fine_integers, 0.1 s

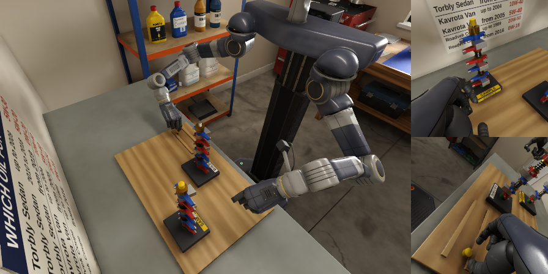R 415 -253 58, 0 0 -100, 0 100 0, 17, tips 15 24 125, 16 69 126, 6 43 75, -10 40 66, -21 39 59. L 470 261 187, -8 -46 -88, -98 18 0, 23, tips 16 -20 106, 17 -73 107, 6 -44 74, -10 -41 66, -21 -39 60. Base. Camera 792 462 808, -43 -55 -72, -79 61 1
41516,-25263,5823,-1,-31375,-4,1674,1514,2438,12460,1554,6889,12556,608,4336,7474,-976,3980,6641,-2104,3915,5925,47026,26097,18698,17462,-21023,4389,2308,1642,-2041,10630,1669,-7333,10735,605,-4364,7422,-974,-4054,6614,-2109,-3874,5977,0,0,0

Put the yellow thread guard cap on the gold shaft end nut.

41418,-25155,5579,-1,-31377,-7,1664,1532,2456,12460,1542,6899,12558,599,4276,7431,-983,3988,6671,-2165,3907,5923,47018,26106,18699,17458,-21019,4395,2314,1656,-2016,10690,1672,-7339,10731,607,-4336,7383,-978,-4060,6611,-2089,-3863,5978,-5,6,-1
